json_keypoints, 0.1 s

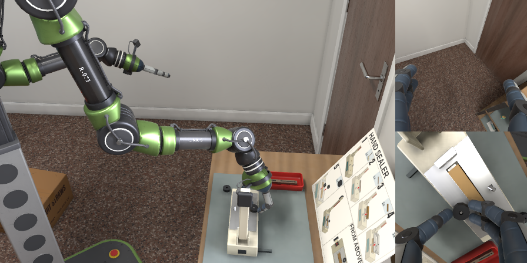R 485 -402 88, -2 2 -100, -30 95 2, 23, tips 0 -21 145, 12 19 146, -12 19 147. L 470 206 300, 78 26 -57, 31 -95 0, 126, tips 0 75 145, 12 -74 147, -12 -74 147. Base. Camera -88 -1039 1010, 41 69 -60, 84 -54 -3
{"right": {"points": [487.1, -404.0, 207.8, 491.8, -422.8, 87.4, 478.6, -381.6, 88.2], "thumb": [0.0, -21.5, 145.0], "index": [11.5, 19.1, 146.2], "middle": [-11.5, 18.7, 146.6]}, "left": {"points": [377.0, 174.9, 369.2, 493.1, 136.3, 300.2, 447.4, 275.1, 300.4], "thumb": [0.0, 75.2, 145.4], "index": [11.5, -74.0, 146.5], "middle": [-11.5, -74.1, 146.5]}, "base": [0.0, 0.0, 0.000]}

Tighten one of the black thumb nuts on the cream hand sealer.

{"right": {"points": [487.0, -402.4, 208.3, 502.6, -416.7, 88.3, 470.2, -388.7, 88.4], "thumb": [0.0, -21.0, 144.9], "index": [11.5, 19.2, 146.2], "middle": [-11.5, 18.7, 146.4]}, "left": {"points": [377.2, 174.7, 369.0, 493.4, 136.2, 300.1, 447.7, 275.0, 300.3], "index": [11.5, -74.1, 146.5]}, "base": [-0.1, 0.0, 0.000]}
